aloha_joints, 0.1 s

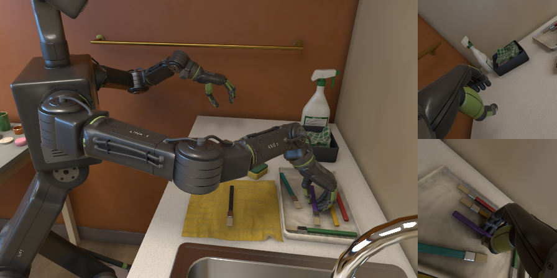R joints 83 43 -90 70 57 -65 62, 647 -331 931, -5 2 -100, 90 -44 -6, 8, tips 16 37 123, 21 61 125, 4 60 124, -13 59 122, -27 59 109. L joints 58 44 -47 118 39 -74 40, 543 139 1067, 33 -10 -94, -89 29 -35, 41, tips 15 -19 124, 21 -75 125, 4 -75 125, -13 -76 122, -28 -77 109. Torso joints 441. Base. Camera 156 -904 1483, 27 85 -46, 95 -30 0
[1.011, 0.764, -0.813, 2.067, 0.684, -1.286, 0.706, 0.42, 0.015, -0.019, 0.124, 0.021, -0.075, 0.125, 0.004, -0.075, 0.125, -0.013, -0.076, 0.122, -0.028, -0.077, 0.109, 1.446, 0.742, -1.575, 1.214, 0.999, -1.128, 1.074, 0.09, 0.016, 0.037, 0.123, 0.021, 0.061, 0.125, 0.004, 0.060, 0.124, -0.013, 0.059, 0.122, -0.027, 0.059, 0.109, 0.441, 0.000, 0.000, 0.000]

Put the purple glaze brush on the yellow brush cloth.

[1.011, 0.764, -0.813, 2.067, 0.684, -1.286, 0.706, 0.43, 0.015, -0.019, 0.124, 0.021, -0.075, 0.125, 0.004, -0.075, 0.125, -0.013, -0.076, 0.122, -0.028, -0.077, 0.109, 1.445, 0.741, -1.575, 1.213, 0.999, -1.127, 1.074, 0.00, 0.016, 0.044, 0.121, 0.021, 0.057, 0.124, 0.004, 0.059, 0.124, -0.013, 0.058, 0.122, -0.027, 0.060, 0.109, 0.441, 0.000, 0.000, 0.000]
